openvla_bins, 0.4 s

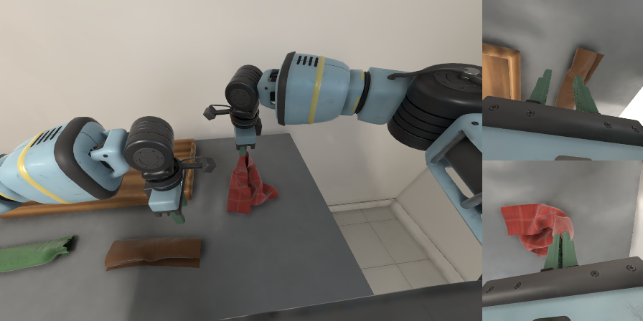R 3 -30 547, -3 57 82, -11 -82 57, 3. L -146 122 442, 0 71 70, 11 70 -71, 36. Base. Head -7 45. Camera 510, 0 -71 -70

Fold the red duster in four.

128 129 133 126 127 126 8 128 128 128 128 128 128 83 128 128 128 128 128
